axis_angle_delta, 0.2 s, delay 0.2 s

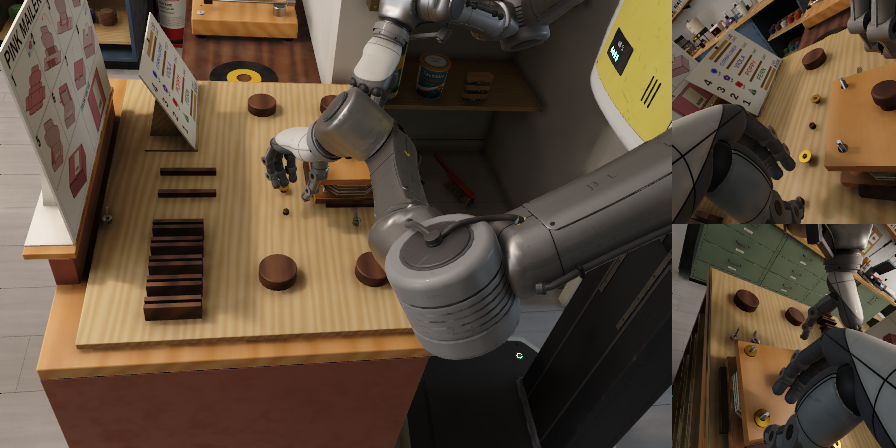R 424 -234 111, 2 4 -100, 47 88 4, 31, tips 15 27 134, 25 74 135, 7 74 136, -11 75 131. L 553 -79 79, 3 -3 -100, -66 75 -4, 31, tips 15 -27 134, 25 -74 135, 7 -74 135, -11 -75 131. Base. Camera 581 695 735, -10 -72 -69, -99 2 11

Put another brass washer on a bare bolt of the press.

right position: 7.1 -4.6 -1.8; rotation: 0.05 0.98 -0.18 0.2; gripper: 3.1; thumb: 0.0 0.1 0.0; index: 0.0 0.0 0.0; middle: 0.0 0.0 0.0; ring: 0.0 0.0 0.0
left position: 2.1 -5.4 -1.6; thumb: 0.0 0.0 0.0; index: 0.0 0.1 0.0; middle: 0.0 0.1 0.0; ring: 0.0 0.1 0.0
